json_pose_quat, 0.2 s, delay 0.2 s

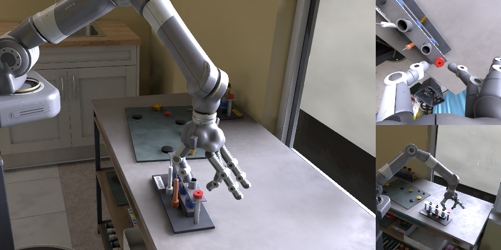R 356 -539 153, 0 0 -100, 44 -90 0, 46, tips 0 -36 176, 30 124 158, 0 34 178, -30 124 157. Base. Camera -284 -1272 759, 57 71 -42, 80 -60 6
{"arm": {"position": [0.356, -0.539, 0.153], "rotation": [0.000, -0.974, -0.225, 0.000], "gripper": 0.046, "thumb": [0.000, -0.036, 0.176], "index": [0.030, 0.124, 0.158], "middle": [0.000, 0.034, 0.178], "ring": [-0.030, 0.124, 0.157]}, "base": [0.000, 0.000, 0.000]}

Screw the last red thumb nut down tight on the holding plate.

{"arm": {"position": [0.397, -0.466, 0.174], "rotation": [0.001, -0.961, -0.276, 0.002], "gripper": 0.047, "index": [0.030, 0.125, 0.157], "ring": [-0.030, 0.125, 0.157]}}
